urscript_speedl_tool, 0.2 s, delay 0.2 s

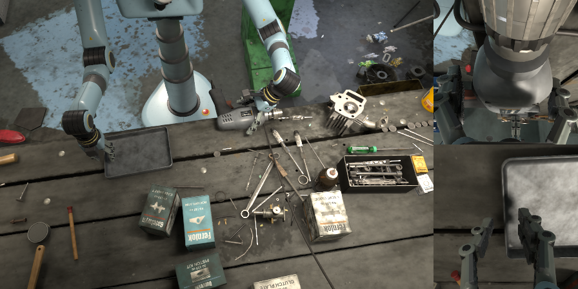R -406 987 447, 0 100 -1, 98 1 19, 36. L 83 996 601, -54 84 -9, 17 0 -99, 104. Camera 1019, -2 90 45, 100 2 0

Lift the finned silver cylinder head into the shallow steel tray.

speedl(in_tool([0.000, 0.000, 0.000, 0.00, 0.00, 0.00]), a=5) # right
rq_move(166) # right
speedl(in_tool([0.000, 0.000, -0.002, 0.00, 0.00, 0.00]), a=5) # left
rq_move(0) # left
